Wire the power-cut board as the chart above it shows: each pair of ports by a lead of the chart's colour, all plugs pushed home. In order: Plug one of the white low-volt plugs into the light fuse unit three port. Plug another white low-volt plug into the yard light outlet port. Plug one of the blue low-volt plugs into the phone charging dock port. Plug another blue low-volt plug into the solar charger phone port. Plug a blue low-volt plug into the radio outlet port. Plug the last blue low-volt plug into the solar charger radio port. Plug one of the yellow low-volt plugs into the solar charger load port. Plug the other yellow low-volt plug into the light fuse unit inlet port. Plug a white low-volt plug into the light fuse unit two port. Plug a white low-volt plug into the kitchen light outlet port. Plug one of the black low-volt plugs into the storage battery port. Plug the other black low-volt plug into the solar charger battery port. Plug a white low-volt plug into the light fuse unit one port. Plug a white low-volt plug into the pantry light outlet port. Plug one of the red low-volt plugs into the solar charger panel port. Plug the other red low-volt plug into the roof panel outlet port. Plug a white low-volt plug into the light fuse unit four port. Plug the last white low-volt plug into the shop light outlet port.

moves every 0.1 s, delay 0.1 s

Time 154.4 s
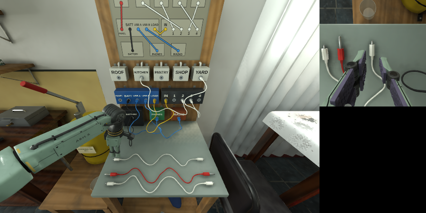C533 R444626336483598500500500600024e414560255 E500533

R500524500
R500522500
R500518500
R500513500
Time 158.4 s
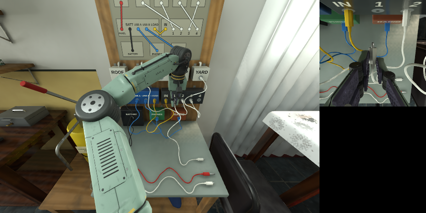C533 R522578383500599516600500500013e458546316 E500533

R502511520
R500509515
R500505509
R499502504
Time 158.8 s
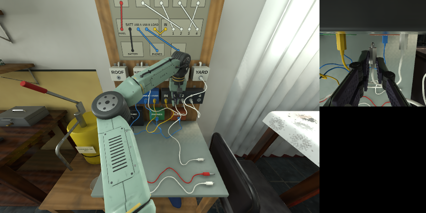C533 R524582392500599517600500500013e464549320 E500533

hold
hold
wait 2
R500500501
R500501503
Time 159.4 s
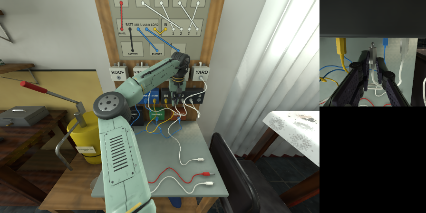C533 R524583393500599517600500501013e464550321 E500533

R500502504
R500501505
R500500505
R500500505
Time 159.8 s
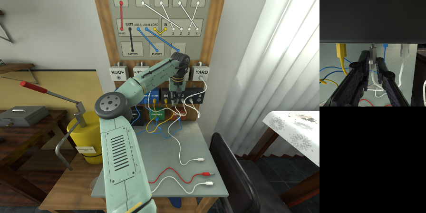C533 R524583395500599517600500501013e465550321 E500533

R500501505501500500500
R500501506
R500501507502500500500
R500502508503500500500
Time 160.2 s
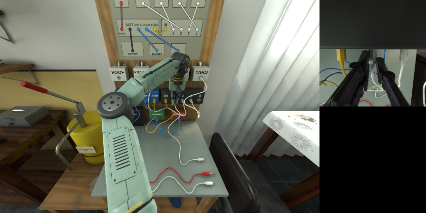C533 R524583396500599517600500500013e466550322 E500533

R500502509
R500502510
R500502509502500500500
hold
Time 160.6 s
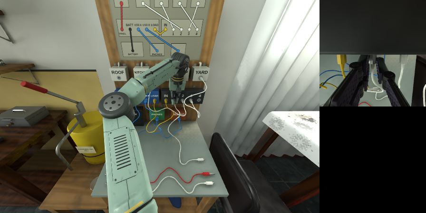C533 R524584398500598518600500500013e467551323 E500533

hold
R500502505
R500503501503500500510e494497496
R500502500
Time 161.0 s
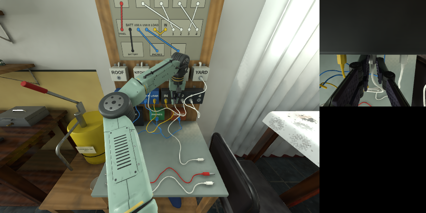C533 R524584398500598519600500500013e467551323 E500533

hold
hold
hold
hold
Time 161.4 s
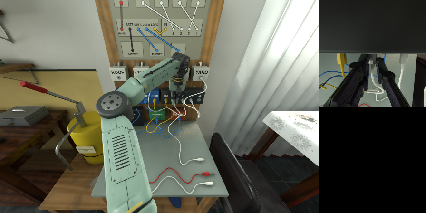C533 R524584397499598520600501500013e466550322 E500533

hold
hold
R500499499
R500493496
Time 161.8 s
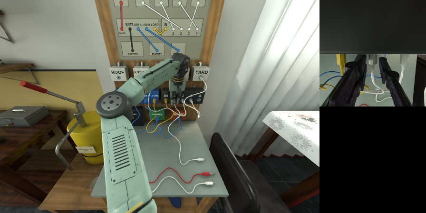C533 R524584397499598520600500500023e465550322 E500533

R501484491500501500500
R504474482500504500500
R507470474499509500500
R511474466499516500500e491488489
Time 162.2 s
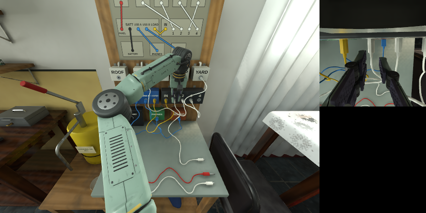C533 R525576392500598520600500496023e465547320 E500533

R514485460499522500500e486494489
R515503456499526500500e481505492
R515518453499529500500e478515495
R514529453499531500500e477522497
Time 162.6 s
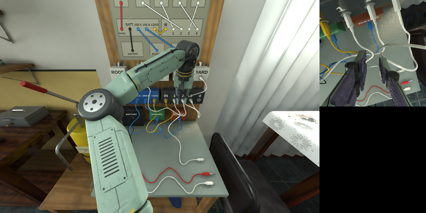C533 R531572374507598519593501463023e459545316 E500533

R514534454499532500500e480526499
R515536457498531500500
R517537459498530501500
R520540464498530501500
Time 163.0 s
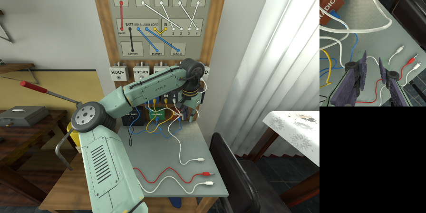C533 R538587355514598514567501425023e450555315 E500533

R523543469499530500500e503529511
R523546474499530500500e507530512
R523547477499530500500e508531512
R521548480499526500500e510530511
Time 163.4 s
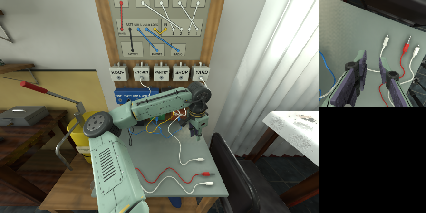C533 R547606342517598506528501404023e451568319 E500533

R518546484499521500500e509528509
R511536490500512500500
R505524495500505500500
R502512498
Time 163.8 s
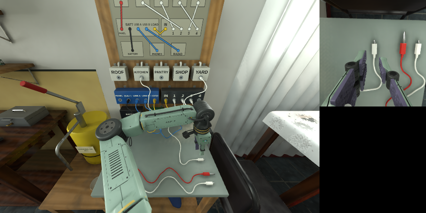C533 R554623336517598501502500400023e455579323 E500533

hold
hold
R499500500
R499501500
R500507499
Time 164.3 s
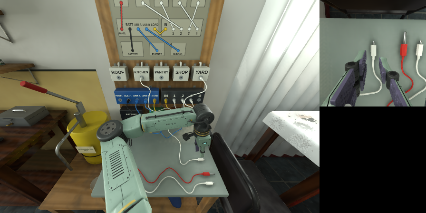C533 R554625336517598500502500400023e455581323 E500533

R501514499
R500521499
R500524499500499500500
R500523500e499509499
